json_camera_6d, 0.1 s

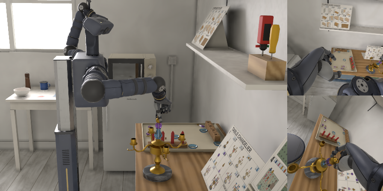R 75 114 1583, -2 97 24, 31 -22 92, 4, tips 1 34 124, 29 60 125, 7 45 69, -10 42 62, -22 41 56. L -257 -432 2124, 24 90 -37, -93 10 -36, 27, tips 15 -18 124, 15 -76 125, 6 -44 74, -10 -40 66, -21 -39 59. Base. Camera 829, 1 -96 -26
{"right": {"position": [0.075, 0.114, 1.583], "rotation": [-0.952, -0.096, 0.292, 0.306, -0.225, 0.925], "gripper": 0.004, "thumb": [0.001, 0.034, 0.124], "index": [0.029, 0.060, 0.125], "middle": [0.007, 0.045, 0.069], "ring": [-0.010, 0.042, 0.062], "little": [-0.022, 0.041, 0.056]}, "left": {"position": [-0.257, -0.432, 2.124], "rotation": [0.290, -0.430, -0.855, -0.927, 0.099, -0.363], "gripper": 0.027, "thumb": [0.015, -0.018, 0.124], "index": [0.015, -0.076, 0.125], "middle": [0.006, -0.044, 0.074], "ring": [-0.010, -0.040, 0.066], "little": [-0.021, -0.039, 0.059]}, "base": [0.000, 0.000, 0.000]}

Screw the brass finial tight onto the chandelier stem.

{"right": {"position": [0.074, 0.114, 1.583], "rotation": [-0.951, -0.095, 0.293, 0.307, -0.225, 0.925], "gripper": 0.000, "thumb": [0.008, 0.040, 0.124], "index": [0.025, 0.053, 0.122], "middle": [0.007, 0.045, 0.069], "ring": [-0.010, 0.042, 0.062], "little": [-0.021, 0.041, 0.056]}, "left": {"position": [-0.257, -0.432, 2.124], "rotation": [0.289, -0.430, -0.855, -0.927, 0.099, -0.363], "gripper": 0.027, "thumb": [0.015, -0.018, 0.124], "index": [0.015, -0.075, 0.125], "middle": [0.006, -0.044, 0.074], "ring": [-0.010, -0.040, 0.065], "little": [-0.021, -0.040, 0.059]}, "base": [0.000, 0.000, 0.000]}
